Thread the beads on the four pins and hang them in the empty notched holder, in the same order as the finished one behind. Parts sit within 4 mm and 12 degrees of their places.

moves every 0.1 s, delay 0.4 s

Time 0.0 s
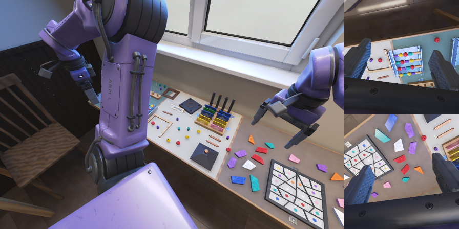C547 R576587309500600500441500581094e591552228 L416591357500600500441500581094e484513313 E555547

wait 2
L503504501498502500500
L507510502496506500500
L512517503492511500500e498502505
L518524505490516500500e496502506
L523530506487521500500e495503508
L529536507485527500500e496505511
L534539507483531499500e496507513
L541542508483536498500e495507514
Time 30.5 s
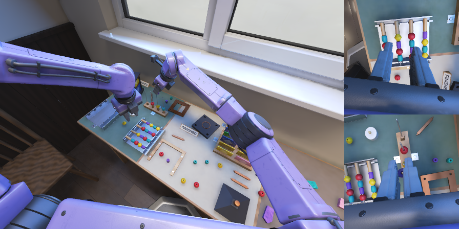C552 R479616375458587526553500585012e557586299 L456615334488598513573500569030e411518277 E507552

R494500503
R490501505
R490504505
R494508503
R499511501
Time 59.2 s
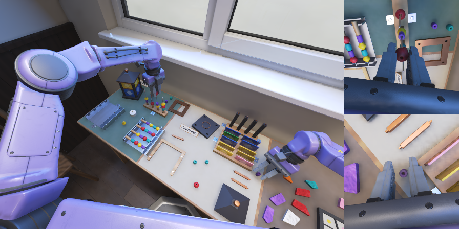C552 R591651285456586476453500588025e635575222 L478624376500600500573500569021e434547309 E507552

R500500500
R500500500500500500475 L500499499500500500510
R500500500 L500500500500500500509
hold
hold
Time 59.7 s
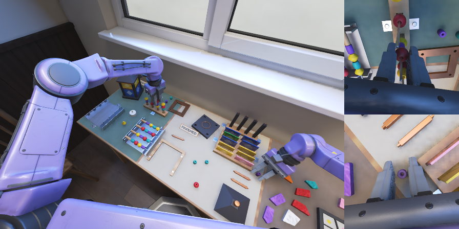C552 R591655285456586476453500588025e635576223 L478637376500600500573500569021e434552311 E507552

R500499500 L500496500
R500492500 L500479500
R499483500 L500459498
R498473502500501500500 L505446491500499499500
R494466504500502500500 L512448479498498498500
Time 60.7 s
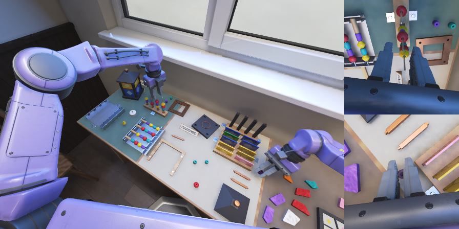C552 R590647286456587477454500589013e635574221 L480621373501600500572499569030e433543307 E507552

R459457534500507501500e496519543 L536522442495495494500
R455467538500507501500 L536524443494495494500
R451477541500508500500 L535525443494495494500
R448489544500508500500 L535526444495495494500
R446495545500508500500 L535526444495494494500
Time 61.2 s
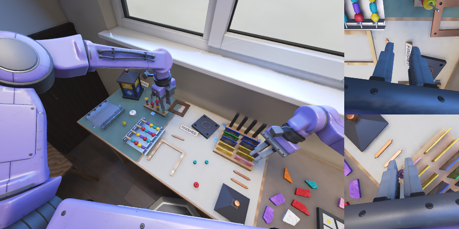C552 R575623299454587481463500593013e634578234 L496620348510599494566498575027e431535302 E507552

R445499545501507501500 L535525443495494494500
R445501545501507501500e467515555 L535525444495495494500
R446501546501507500500e463513552 L535526444495495494500
R446501546501508500500 L534527446495495494500
R446501546501508500500 L528530456496495495500
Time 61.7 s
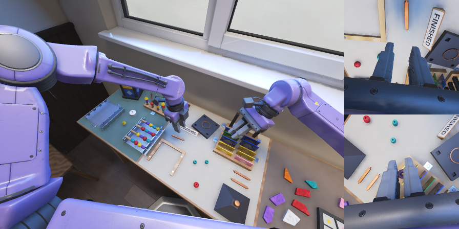C552 R553615317452587486473501596013e626587260 L512631323519597488559499580027e437533301 E507552

R446502545501508500500 L520530468497497496500
R446501546501507500500 L511523483498498497500
R446502546501507500500
R446501547502508500500
R446501546502508500500
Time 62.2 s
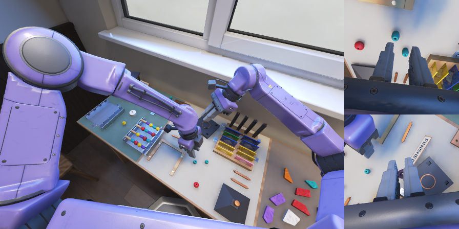C552 R532615334451586490483501598013e612590278 L525641303527595483554500584027e448534302 E507552

R447501546502508500500
R448502545501507500500
R453502541501507500500
R461501534501506500500
R476501522
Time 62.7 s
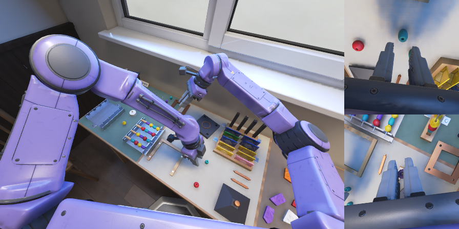C552 R505615356450586496495501600013e583586296 L528647298529594482552500585027e452537303 E507552

hold
hold
hold
hold
R493501501501500499500 L499504500
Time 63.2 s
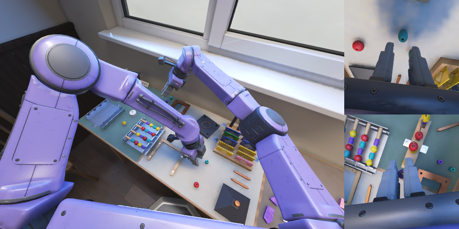C552 R488615370450586500503502600013e560580300 L528647298530594482552500585027e453537303 E507552

R488501501 L499507500
R488505500 L499510500
R493509500 L500511500
R498512500 L500511500
R500515500 L500511500
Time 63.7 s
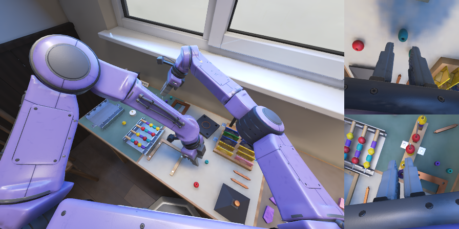C552 R487615371450586501503500600013e558579300 L528648298529594482552500585027e452537303 E507552

R501527500 L500511500
R500539500 L500511500
R500533500 L500508500
R500518500 L500504500
hold
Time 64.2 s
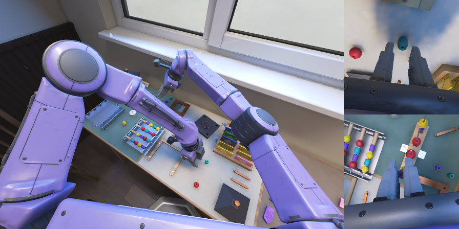C552 R484619371450587502503500600013e557581300 L528652298529594482552500585027e454539304 E507552

R500500499500500500510 L500500499500500500473
R500500500500500500509
R500500500
hold
hold
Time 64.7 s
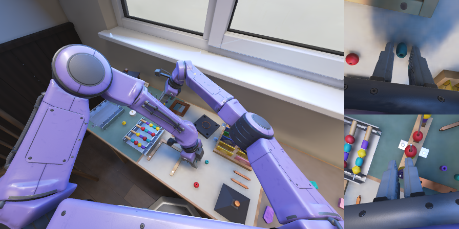C552 R484630371450587502503500600013e557586299 L528655298529594482552500585027e456541304 E507552

hold
R500496500 L500496500
R500479500e499494501 L498481503
R503461499500500499500 L494464508
R518456491500500495500 L484458521
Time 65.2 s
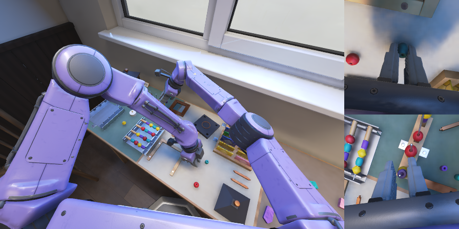C552 R485630371450587502503500600022e557586299 L528655298529594482552500585015e456541304 E507552

R537465482500500490500 L474462534
R555481475499500486500 L467471544
R563493472499500485500 L465476549
R567500471498500485500 L464479550
R567501470499500485500 L464479550
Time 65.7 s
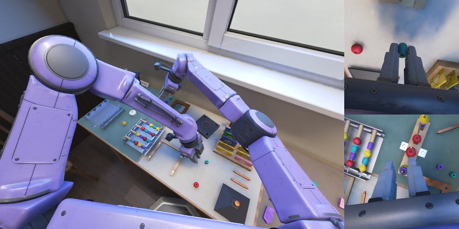C552 R488618370453588502503499600022e563581300 L525644303530594482552499585015e445536303 E507552

R567501469498500484500 L463479550
R567501469498500484500 L463479551
R567500469498500484500e544487478 L463479551e476510500
R566500470498500485500e542488476 L463479550e487507501
R560500472498500486500e536489477 L464478550e486510501
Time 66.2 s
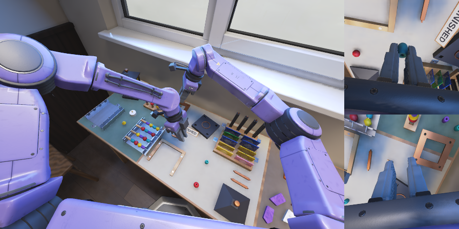C552 R515615358473596502503499600022e588577295 L509633324530594482552500585015e427538303 E507552

R551500477498500488500 L464478549
R532500485499500492500 L463479550
R515500493 L463481551
L462485552
R501501500 L462489552
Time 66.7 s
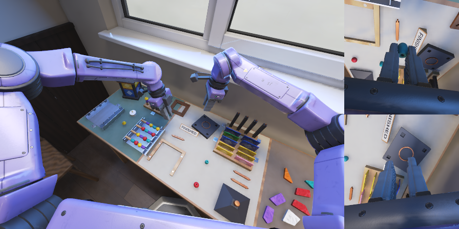C552 R543615345495600501504499600022e606572285 L493624346530594482552500585015e418542303 E507552

L462494552
L463497551
L467499546
L473500539
L484501524
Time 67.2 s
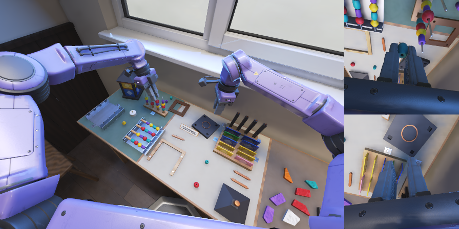C552 R549615342500600501503499600022e608571284 L476616368530594482552500585015e421549307 E507552

L493501511
hold
hold
hold
L500505500
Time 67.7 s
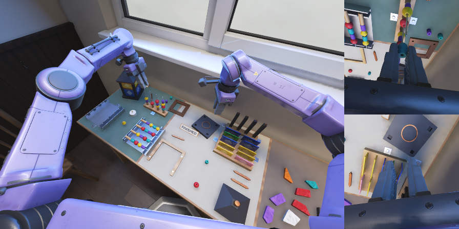C552 R549615342500600500503500600022e608571283 L463616385530594482552500585015e432560312 E507552

L500509500
L500512500
L500514500
L500523500
L500533500
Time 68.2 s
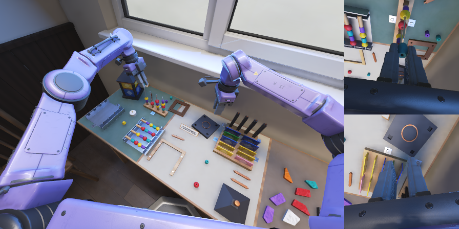C552 R549615342500600500503500600022e608571284 L463616385529594482552500585015e432561313 E507552

L500540500
L500540500500500500510
L500527500
L500513500
hold
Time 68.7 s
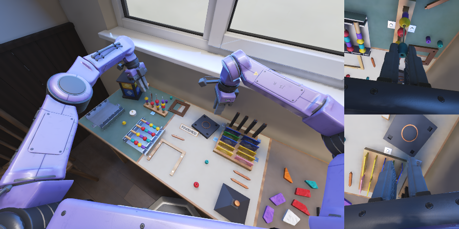C552 R549615342500600500503500600022e608571284 L463624385529594482552500585015e431564313 E507552

L500496500
L500480500
L500462500501500501500
L501452500503502503500
L502454499506504505500
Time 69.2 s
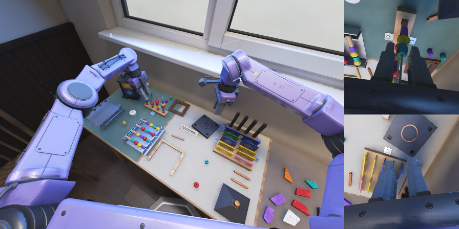C552 R549615342500600500503500600022e608571284 L463635385529594482552500585025e432569314 E507552

L506467499509507508500
L511480499512509510500e494470491
L515491499514511512500e497474492
L517495499515511513500
L518497499515511513500
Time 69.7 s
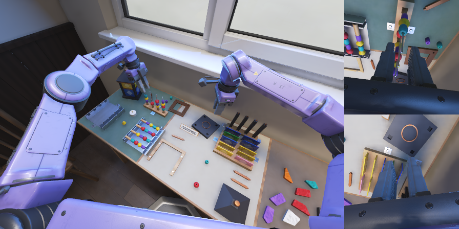C552 R549615342500600500503500600022e608571284 L463621385526595484554499584025e431560313 E507552

L518498499515510513500
L519499499515510513500
L518500500515510512500
L519502501515511512500
L518503503515511512500
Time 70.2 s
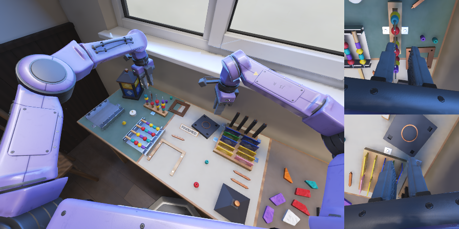C552 R549615342500600500503500600022e608571284 L469616385508600502567493574025e430548309 E507552

L519505504515511513500
L517507506515510513500
L516509508515510513500
L514510510515510513500
L513512512515511513500
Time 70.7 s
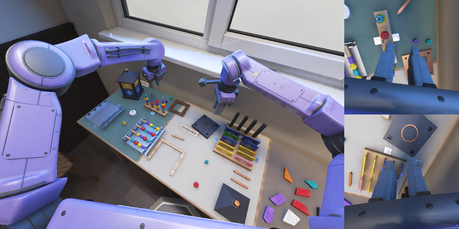C552 R549615342500600500503500600022e608571284 L478616386489596527580492559025e438539305 E507552

L513514514515510512500
L516524519511507508500
L520536525506504505500
L524545530
L524549531501501501500
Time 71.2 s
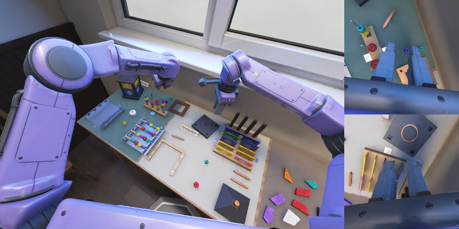C552 R549615342500600500503500600022e608571284 L485621390477583550590498545025e450539304 E507552

L519547524
L513542516
L506527508
L502513503
hold
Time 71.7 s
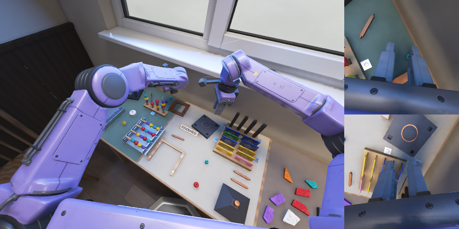C552 R549615342500600500503500600022e608571283 L494637401474578557592501540025e463562309 E507552

hold
hold
L500511501500500499500
L500521501
L501525500
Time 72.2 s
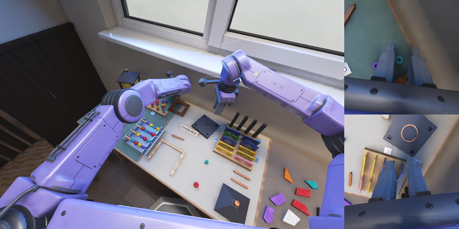C552 R549615342500600500503500600022e608571284 L496646404475578558592501539025e466570309 E507552

L500519500
L500510500
hold
L500500500
L500500500500500500475
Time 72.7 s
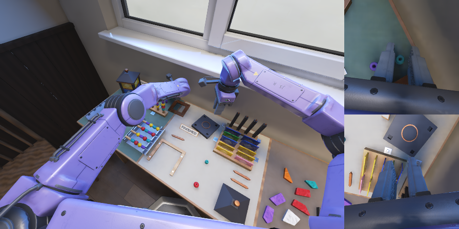C552 R549615342500600500503500600022e608571284 L497653404475578558592500539025e467576309 E507552

hold
hold
hold
R499501498500500501506 L500496499
R496509486500500504500 L500479498500503500500e490475504
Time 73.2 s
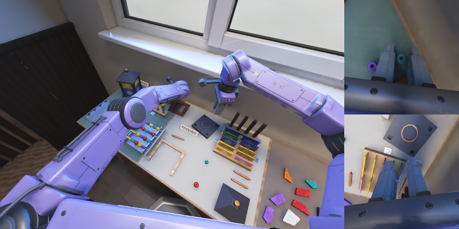C552 R549615342500600500503500600022e608571284 L497654405475578558592500539015e468578309 E507552

R492518472500500509500 L499459495500506500500e480452505
R489526459500499513500 L496445485500512500500e471426501
R488528453500500516500 L494442473500517500500e465416492
R487529452500500516500 L491443464499521500500e460417484
R486530452500500516500 L488446460499522500500e454427478
R486530452500500516500 L482450460499523500500
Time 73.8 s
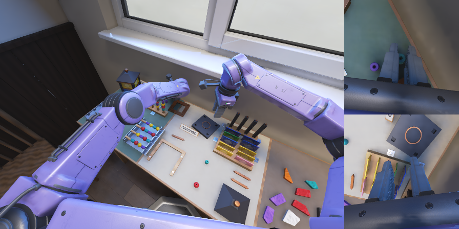C552 R547619336494600500503500600028e613577279 L496646403478578559594500535015e462564310 E507552

R486530452500500517500 L474456462499523500500
R487531453500500517500 L460467469499523500500
R488531456500500516500 L450479476499522500500
R490532465500500513500 L446491485499520500500e425498481
R493529477500500509500 L453498490500517500500e434508484
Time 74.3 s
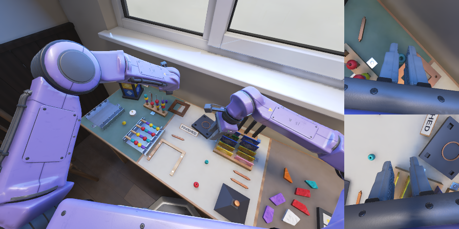C552 R542632316470595501503500600028e625589262 L491622388497577564600500504015e442532301 E507552

R496521489500499505500 L469501495500511500500e457509490
L486502498
R501503500500500501500
hold
hold
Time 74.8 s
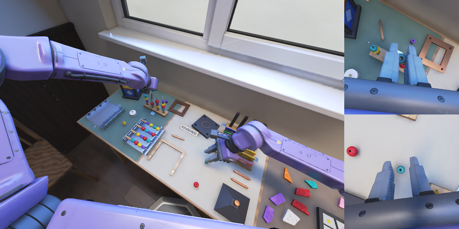C552 R537645300451587501503500600028e630592247 L472615380517577561597500474015e413529292 E507552

hold
hold
L499500500
L498499500
hold
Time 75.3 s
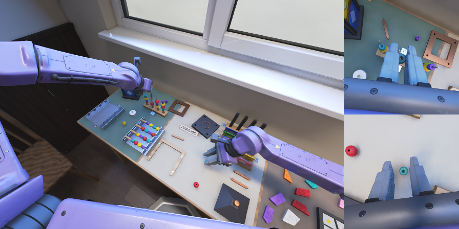C552 R537647300450587501503500600028e630592247 L470615379518578561596500472015e412529292 E507552

hold
L500500500
hold
hold
R500502499 L503500509
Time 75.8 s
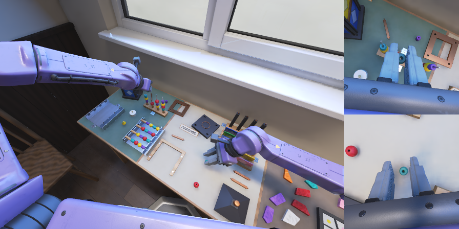C552 R537647300450587501503500600028e630592247 L469615379518577561596500472015e412529291 E507552

R499505499 L505501515
R499508500 L505505515500501500500
R500509501 L503509508
R500508501 L501512502
R500507500 L500514500500500500500
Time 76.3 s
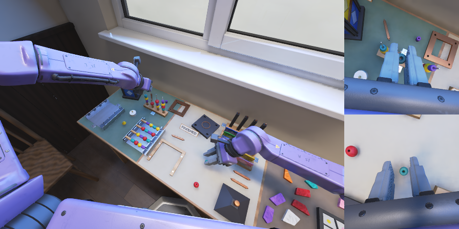C552 R537648299450587501503500600028e630593247 L470615382518578561596500472015e413530293 E507552

R500507500 L500524499
R500508500 L500535500e509513513
R500510500 L500545500e508519516
R500511500 L500544500e505523517
R500508500 L499530500
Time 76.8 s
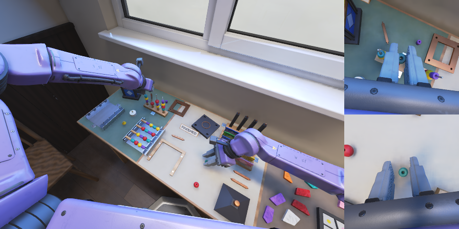C552 R537651300450587501503500600028e630594247 L471619384518578560596500471015e415532296 E507552

L500514499
hold
R500500499500500500472 L500500499500500500510
hold
hold
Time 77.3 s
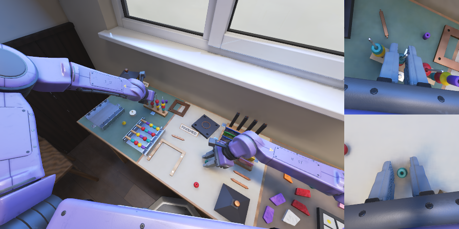C552 R537655299450587501503500600028e629595247 L471636384518578560596500471015e418540302 E507552

L500500500
R499497500 L500498500
R498481503 L500487500
R494464507500501500500e499495508 L500474500
R485457520500502500500e493500522 L500462500
R475461532500504500500e484508537 L499458499
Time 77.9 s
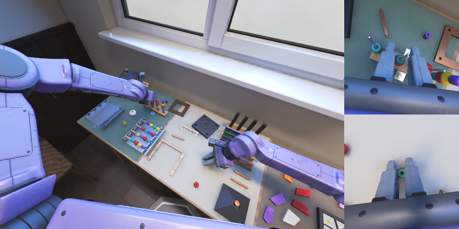C552 R537655299450587501503500600015e629595247 L471636384518578560596500471025e418540302 E507552

R468469544500505500500 L494463496498500501500
R464473548500505500500 L486473491496500501500
R463475549501505500500 L477491484494500502500
R463475548501505500500 L471507478493500502508
R463476548501505500500 L468519475493500502500
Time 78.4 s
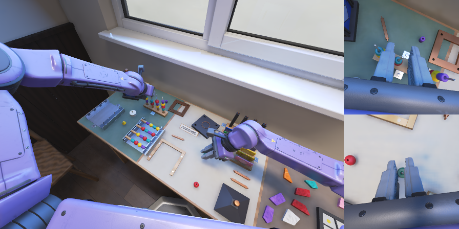C552 R533642305450587502505500600015e627595254 L470625384518577560596500471025e417534298 E507552

R464476549501505501500 L468523476492500502500e474509491
R464476549501505501500 L468524477492500502500e475510491
R464476549501505500500 L467525476492500503500e476511491
R463476549501505500500 L468525475493500503500e478510490
R463477549501505500500 L467524475493500503500
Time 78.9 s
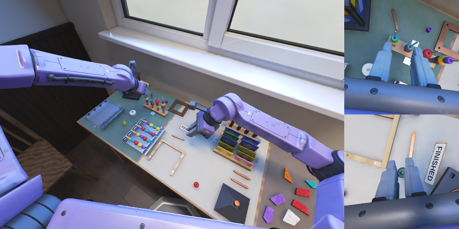C552 R515630328451587506513501599015e608595280 L460622376516583553596500471033e406532290 E507552

R463480550501505500500 L468524476492500502500
R463485551501505500500 L468524476492500502500
R462490552501506500500 L470526477492500502500
R463494552501505501500 L473526479493500503500
R466498547502505501500 L480526485494500502500
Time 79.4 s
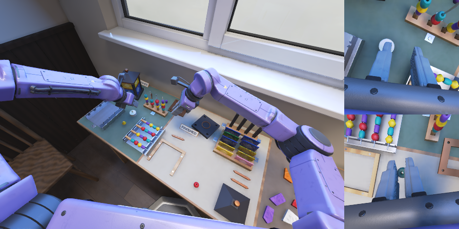C552 R499619350451587509520501598015e587588294 L445633365513589544596500471033e396536285 E507552

R473500539502504500500 L487524491496500502500
R483501525 L494517496
hold
R500501504501501500500
hold
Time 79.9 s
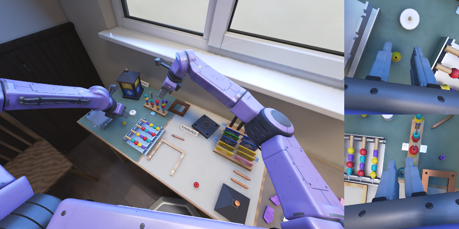C552 R482615371452587512526501596015e559580300 L434644356511594534596500471033e391541284 E507552

hold
hold
hold
hold
L501499499
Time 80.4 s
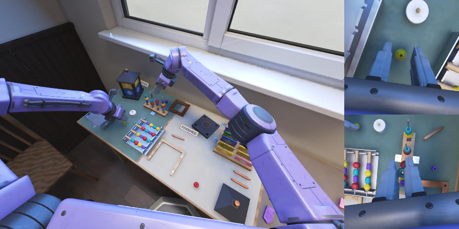C552 R479615375452587514529500596015e554578300 L433648355510594533596500471033e391542285 E507552

hold
L501500500
hold
hold
hold
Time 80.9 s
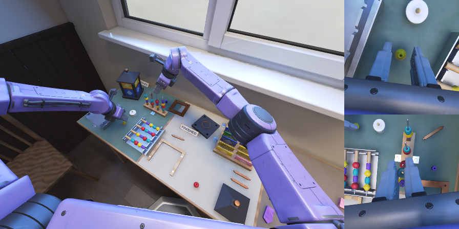C552 R479615375452587514529500596015e554578300 L433647355510594533596500471033e391542284 E507552

R495504502 L500505499
R490508503 L500511499
R489512503 L500515499
R493515502500500500500 L500516499
R499528501 L500514499e501508507
R501538500 L501513499
